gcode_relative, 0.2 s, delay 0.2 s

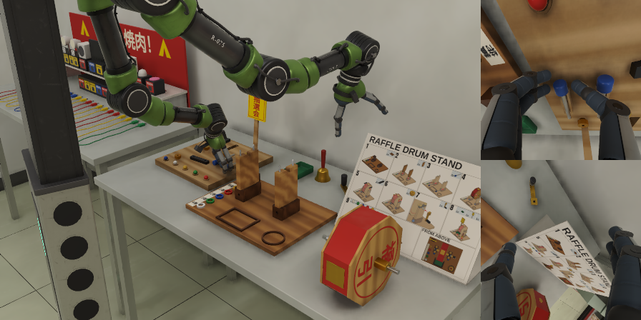R 745 -62 321, 46 8 -88, 87 -26 43, 126, tips 0 -75 146, 12 74 147, -12 74 147. L 495 381 44, 24 -5 -97, 0 100 -6, 28, tips 0 23 145, 12 -22 147, -12 -22 147. Base. Camera -217 -1250 905, 39 82 -43, 90 -44 -3

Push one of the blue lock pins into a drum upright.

T2 G91 G1 X0.1 Y0.4 Z0.0 A0.0 B0.0 C-0.2 S19.2
T2 M100 (thumb) 0.0 -2.0 0.0
T2 M100 (index) 0.0 2.6 0.0
T2 M100 (middle) 0.0 2.6 0.0
